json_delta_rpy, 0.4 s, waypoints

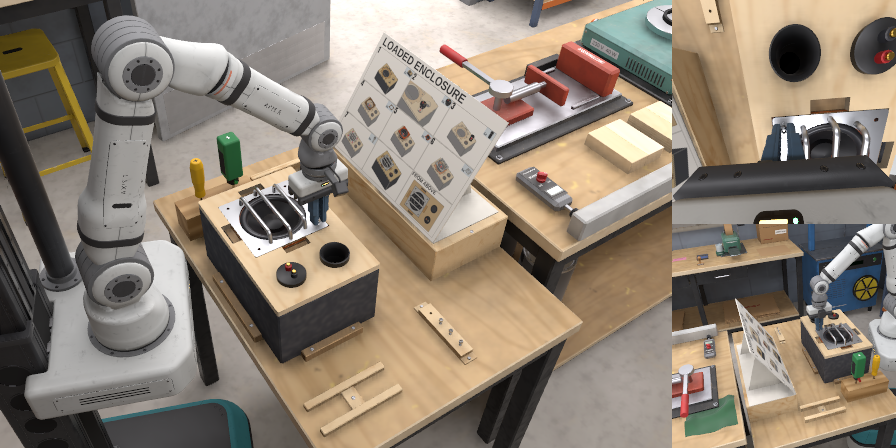R 452 110 192, 0 0 -100, -94 -35 0, 8. Base. Camera 249 -859 1143, 17 69 -70, 98 -22 2

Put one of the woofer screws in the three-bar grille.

{"arm": {"position": {"x": -0.2, "y": -0.1, "z": -7.1}, "rotation": {"roll": 0.2, "pitch": -0.1, "yaw": 0.3}, "grip": 0.16}, "base": {"forward": 0.8, "left": 0.0, "turn_left": 0.0}}
